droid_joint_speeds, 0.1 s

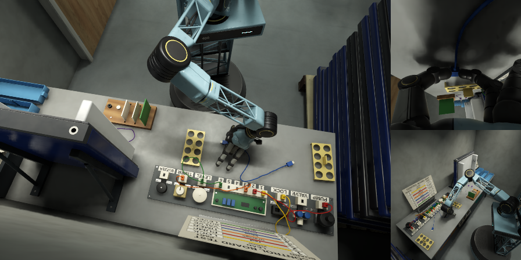R joints 33 74 60 108 91 -86 -86, 649 -31 17, -8 -50 -86, 92 -37 13, 13, tips 0 -21 158, 30 125 157, 0 15 159, -30 126 155. Torso joints 465. Base. Camera 993 -209 1140, -36 3 -93, 15 99 -3

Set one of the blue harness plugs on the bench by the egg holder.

[-0.02, 0.03, -0.04, -0.02, -0.03, 0.02, 0.01, 1.00, 0.000, 0.000, 0.000, 0.000, 0.000, 0.000, 0.000, 0.000, 0.000, 0.000, 0.000, 0.000, 0.000, 0.000, 0.000, 0.00]
